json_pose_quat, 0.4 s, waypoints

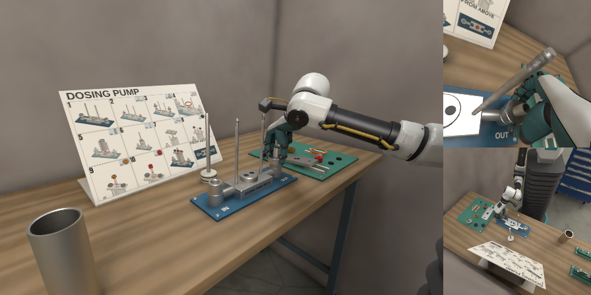R 444 -342 887, 0 0 -100, 66 -75 0, 36, tips 10 22 124, 25 72 125, 6 74 125, -10 43 56, -22 42 51. Base. Camera 305 280 1133, 43 -84 -33, -89 -45 -1
{"arm": {"position": [0.444, -0.342, 0.887], "rotation": [0.000, 0.936, 0.353, 0.002], "gripper": 0.036, "thumb": [0.010, 0.022, 0.124], "index": [0.025, 0.072, 0.125], "middle": [0.006, 0.074, 0.125], "ring": [-0.010, 0.043, 0.056], "little": [-0.022, 0.042, 0.051]}, "base": [0.000, 0.000, 0.000]}

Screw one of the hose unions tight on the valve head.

{"arm": {"position": [0.443, -0.343, 0.888], "rotation": [0.000, 0.939, 0.344, 0.002], "gripper": 0.038, "thumb": [0.010, 0.020, 0.124], "index": [0.025, 0.075, 0.125], "middle": [0.006, 0.076, 0.125], "ring": [-0.010, 0.043, 0.055], "little": [-0.021, 0.042, 0.050]}}
